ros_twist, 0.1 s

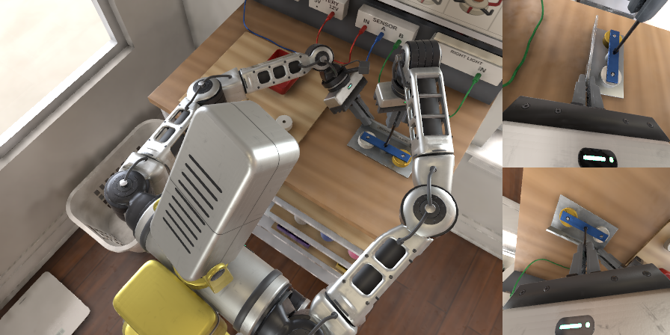R 559 -109 116, 1 0 -100, -69 72 -1, 4. L 594 -39 28, 3 -76 -65, -100 -5 0, 5. Base. Camera -25 -228 901, 33 34 -88, 63 -78 -7

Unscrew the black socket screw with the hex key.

right_twist: {linear: {x: -0.019, y: 0.011, z: 0.001}, angular: {x: 0.03, y: 0.07, z: 1.90}}
right_gripper: {position: 0.000}
left_twist: {linear: {x: 0.000, y: 0.000, z: 0.000}, angular: {x: 0.00, y: 0.00, z: 0.00}}
left_gripper: {position: 0.000}
cmd_vel: {linear: {x: 0.000, y: 0.000}, angular: {z: 0.00}}
